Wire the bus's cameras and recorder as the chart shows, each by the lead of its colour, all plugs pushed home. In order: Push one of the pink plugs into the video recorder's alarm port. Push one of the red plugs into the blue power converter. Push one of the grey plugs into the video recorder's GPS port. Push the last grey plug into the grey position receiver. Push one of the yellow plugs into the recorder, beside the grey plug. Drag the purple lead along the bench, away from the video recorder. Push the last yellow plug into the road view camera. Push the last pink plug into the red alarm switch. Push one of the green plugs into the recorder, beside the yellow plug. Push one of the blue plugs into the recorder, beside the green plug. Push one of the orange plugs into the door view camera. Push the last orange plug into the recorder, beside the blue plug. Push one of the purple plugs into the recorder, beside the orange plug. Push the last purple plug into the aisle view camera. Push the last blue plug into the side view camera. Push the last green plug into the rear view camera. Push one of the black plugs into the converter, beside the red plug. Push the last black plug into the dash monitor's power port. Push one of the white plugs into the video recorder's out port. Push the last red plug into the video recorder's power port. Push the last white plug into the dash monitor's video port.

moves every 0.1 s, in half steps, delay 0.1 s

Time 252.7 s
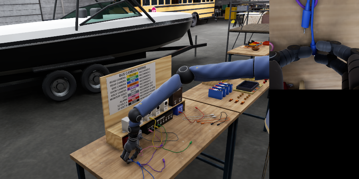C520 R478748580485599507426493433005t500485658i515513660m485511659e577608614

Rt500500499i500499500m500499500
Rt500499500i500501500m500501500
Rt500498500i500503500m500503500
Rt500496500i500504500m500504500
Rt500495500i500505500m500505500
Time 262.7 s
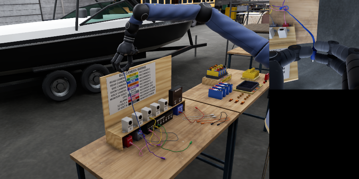C520 R472588579469595495433474431003t500486659i515509660m485513661e603512621

hold
hold
hold
hold
hold
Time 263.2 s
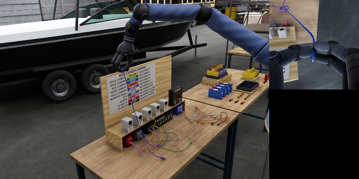C520 R472588579469595495433474431003t500486659i515509660m485513661e603512621

R503492496
R503484496
R505476495
R505470493
R505464493
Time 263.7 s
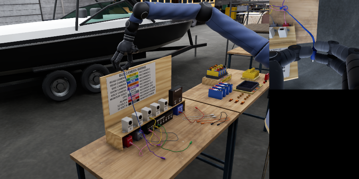C520 R472585579469595495433474431003t500486659i515509660m485513661e603510620

R505458493e504476476
R505456495e509464469
R505454493e506470471
R505454493e501482478
R505456495500500500500e497488479
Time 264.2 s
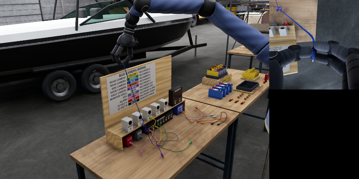C520 R473574578469595495433474431003t500486659i515509660m485513661e606502614

R505456497e497490479
R505458495e497490479
R505456495e497488477
R505456493e500480472
R505462491e502478470
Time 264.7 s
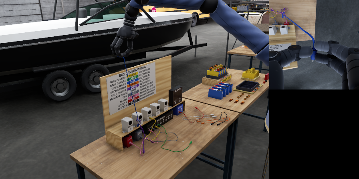C520 R473564578469595494433474431003t500486659i515509660m485513661e608497610

R505466493e502482472
R505474495e499490480
R503482496e494498485
R503490496
hold
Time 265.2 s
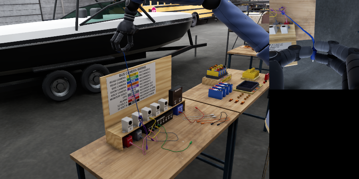C520 R474558577469595495433474431003t500486659i515509660m485513661e609493605

hold
hold
hold
hold
R501498496
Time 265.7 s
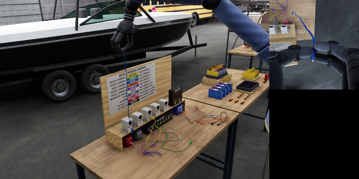C520 R474558577469595495433474431003t500486659i515509660m485513661e609493605

R500500498
hold
hold
hold
hold
